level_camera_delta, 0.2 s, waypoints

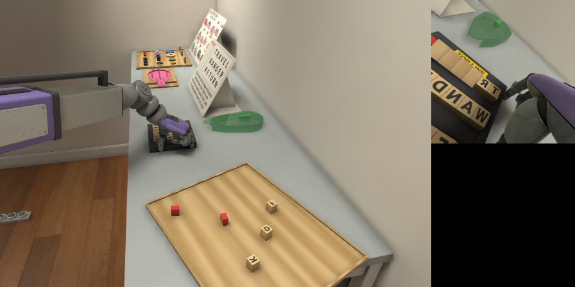R -116 545 847, 0 100 0, 98 0 21, 59, tips 19 -10 122, 21 92 121, 6 37 87, -8 32 78, -19 32 70. Base. Camera 1385, 1 53 85, 100 -1 0

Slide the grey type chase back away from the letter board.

R501501498500501500483t512505500i502499500r500500500l500500500 B500500500
